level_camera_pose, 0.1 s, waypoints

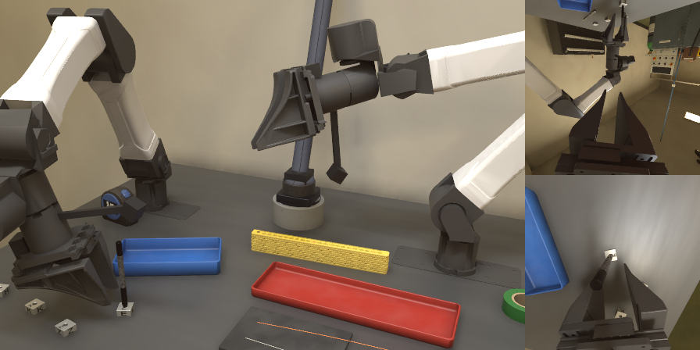R -215 418 655, 27 96 2, 0 2 -100, 38. L -1 238 765, -92 19 -35, 31 -21 -93, 21. Camera 456, 0 35 94, 100 0 0
R446604414527596502500502400038 L500559441408519465531479407021

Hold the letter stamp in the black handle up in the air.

R450608413529596500501500400038
